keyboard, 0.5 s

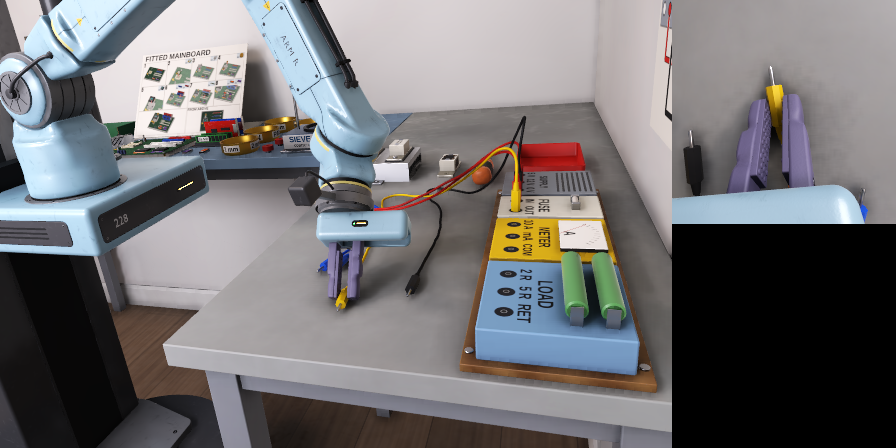R -29 282 539, -15 76 -63, -97 0 24, 10. Base. Camera 296, -4 35 93, 99 12 0

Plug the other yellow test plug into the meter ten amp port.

> d9 r42 w4 i8 e6 l9 x10
